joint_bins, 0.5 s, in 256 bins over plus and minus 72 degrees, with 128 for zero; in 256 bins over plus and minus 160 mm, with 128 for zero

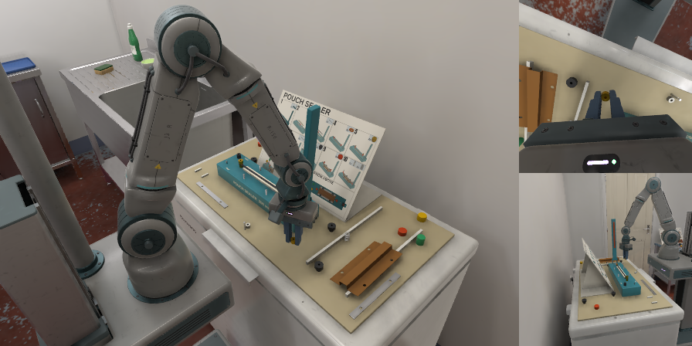R joints 21 17 1 138 -1 25 -45, 371 -113 79, 0 0 -100, -44 90 0, 15. Torso joints 551. Base. Camera -73 -601 764, 48 66 -58, 78 -62 -6

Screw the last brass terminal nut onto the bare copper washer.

109 125 143 123 120 136 123 18 128 128 128 128
